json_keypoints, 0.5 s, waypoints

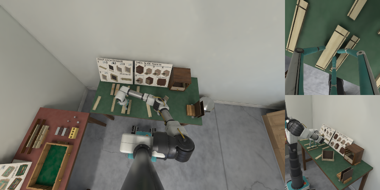R 375 248 20, 0 0 -100, -2 -100 0, 39, tips 0 -34 199, 14 17 196, -15 17 196. Base. Camera 36 6 1181, 40 5 -92, 12 -99 0
{"arm": {"points": [375.0, 248.1, 140.1, 375.7, 277.5, 20.1, 374.6, 218.2, 20.2], "thumb": [0.0, -34.4, 198.7], "index": [13.6, 16.6, 196.1], "middle": [-14.8, 16.6, 196.4]}, "base": [0.0, 0.0, 0.000]}

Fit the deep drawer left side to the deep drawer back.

{"arm": {"points": [375.7, 248.9, 170.7, 376.4, 270.4, 50.6, 375.5, 226.1, 50.8], "thumb": [0.0, -11.9, 193.7], "index": [4.6, 2.7, 192.1], "middle": [-4.7, 2.7, 192.3]}}
